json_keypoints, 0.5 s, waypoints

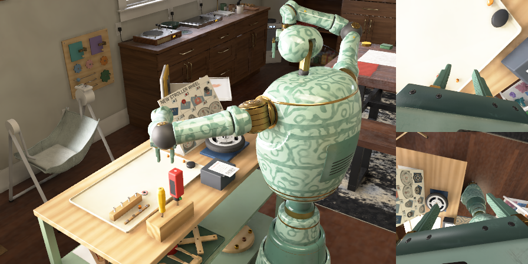R 408 -300 449, 0 0 -100, -74 -67 0, 110. L 435 388 119, 0 0 -100, -73 -68 0, 50. Base. Camera -869 1116 1050, 72 -50 -47, -58 -81 -3
{"right": {"points": [407.7, -300.1, 569.3, 456.1, -256.4, 449.4, 359.4, -343.3, 449.2]}, "left": {"points": [435.0, 387.6, 239.4, 410.0, 363.8, 119.3, 460.9, 411.6, 119.5]}, "base": [0.0, 0.0, 0.000]}

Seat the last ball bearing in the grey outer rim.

{"right": {"points": [407.9, -300.1, 569.2, 456.2, -256.4, 449.3, 359.6, -343.4, 449.1]}, "left": {"points": [417.5, 496.9, 210.8, 393.4, 477.5, 90.5, 442.6, 518.2, 91.0]}, "base": [0.0, -0.1, 0.000]}
